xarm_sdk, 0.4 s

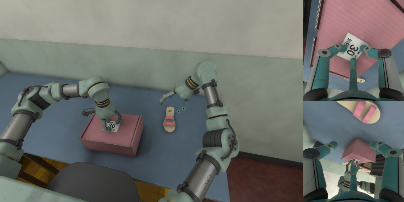R 588 -194 189, -7 56 -83, -100 -8 3, 87, tips 0 -52 146, 45 26 146, -44 25 146. L 448 79 128, -1 1 -100, 47 88 0, 38, tips 0 27 146, 23 -14 147, -23 -14 146. Base. Camera 81 -241 721, 68 19 -71, 23 -97 -4
right.set_servo_cartesian([588.5, -193.8, 189.1, 177.8, 34.2, -86.8])
right.set_gripper_position(519)
right.move_thumb(0.0, -51.7, 146.3)
right.move_index(44.7, 25.8, 146.3)
right.move_middle(-44.0, 25.3, 146.3)
left.set_servo_cartesian([448.0, 79.4, 128.5, 179.9, -0.5, 152.1])
left.set_gripper_position(227)
left.move_thumb(0.0, 26.7, 146.3)
left.move_index(23.4, -13.6, 146.5)
left.move_middle(-23.3, -13.9, 146.1)
base.move(0.0, 0.0, 0.0)

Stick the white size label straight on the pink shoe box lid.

right.set_servo_cartesian([589.1, -193.8, 188.6, 177.7, 34.2, -86.8])
right.set_gripper_position(521)
right.move_thumb(0.0, -51.8, 146.3)
right.move_index(44.3, 26.0, 146.2)
right.move_middle(-44.3, 25.4, 146.3)
left.set_servo_cartesian([448.4, 79.4, 129.7, 180.0, -0.5, 152.0])
left.set_gripper_position(292)
left.move_thumb(0.0, 35.1, 147.2)
left.move_index(28.9, -16.6, 146.5)
left.move_middle(-30.2, -17.3, 147.2)
base.move(0.0, 0.1, 0.0)
